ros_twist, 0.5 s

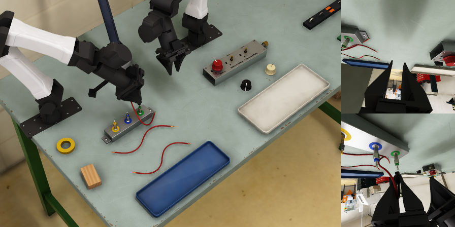R 234 -72 951, 41 59 -69, -82 57 0, 9. L 205 87 962, 55 -2 -83, 5 100 2, 26. Camera 1211 -667 2318, -50 37 -78, 59 80 0

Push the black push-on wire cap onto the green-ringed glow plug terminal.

right_twist: {linear: {x: 0.000, y: 0.002, z: -0.006}, angular: {x: -0.01, y: 0.02, z: 0.00}}
right_gripper: {position: 0.000}
left_twist: {linear: {x: 0.000, y: 0.000, z: 0.000}, angular: {x: 0.00, y: 0.00, z: 0.00}}
left_gripper: {position: 0.026}
